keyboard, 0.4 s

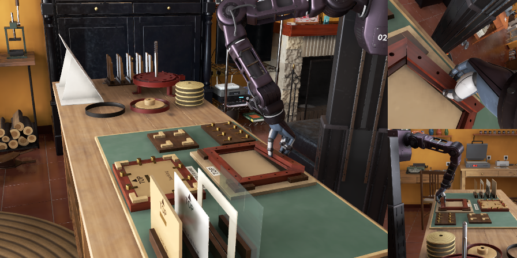R 265 517 1169, -20 96 -19, 89 26 37, 23, tips 13 20 104, 21 56 106, 4 56 106, -8 36 47, -18 35 43. Base. Camera 568, 1 35 94, 100 -2 0

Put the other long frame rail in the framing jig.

> a5 f3 w1 i2 e2 j1 x15
